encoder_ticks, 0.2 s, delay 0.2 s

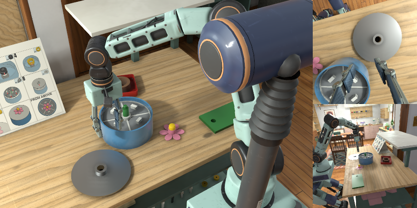R joints 17 30 65 101 -29 68 56, 423 242 135, -1 0 -100, 0 100 0, 55. Torso joints 221. Camera -370 543 932, 65 -40 -64, -53 -85 -1
2243,2394,2786,3197,1715,2824,2690,55,221

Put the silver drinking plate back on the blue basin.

2119,2416,2755,3239,1690,2761,2816,55,221
